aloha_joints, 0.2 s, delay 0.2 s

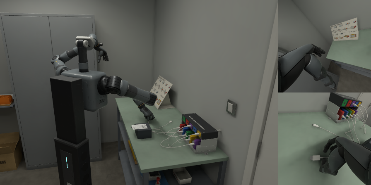R joints 47 45 -60 79 -143 93 -26, 580 -244 880, 34 6 -94, -26 -95 -16, 11, tips 17 27 107, 26 66 109, 6 43 75, -13 40 67. L joints 77 81 -33 121 86 -97 58, 521 208 1385, 0 0 -100, -100 0 0, 96, tips 17 13 122, 29 -106 123, 6 -107 125, -18 -107 121. Torso joints 767. Base. Camera -961 -962 1668, 84 45 -30, 47 -88 1
[1.336, 1.407, -0.579, 2.120, 1.498, -1.701, 1.007, 1.00, 0.017, 0.013, 0.122, 0.029, -0.106, 0.123, 0.006, -0.107, 0.125, -0.018, -0.107, 0.121, 0.828, 0.788, -1.043, 1.376, -2.491, 1.626, -0.447, 0.12, 0.017, 0.027, 0.107, 0.026, 0.066, 0.109, 0.006, 0.043, 0.075, -0.013, 0.040, 0.067, 0.767, 0.000, 0.000, 0.000]

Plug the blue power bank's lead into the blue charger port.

[1.335, 1.409, -0.578, 2.120, 1.498, -1.701, 1.006, 1.00, 0.017, 0.013, 0.122, 0.029, -0.106, 0.123, 0.006, -0.107, 0.125, -0.018, -0.107, 0.121, 0.817, 0.758, -1.055, 1.313, -2.508, 1.583, -0.447, 0.12, 0.017, 0.027, 0.107, 0.026, 0.066, 0.109, 0.006, 0.044, 0.074, -0.013, 0.040, 0.066, 0.767, 0.000, 0.000, 0.000]
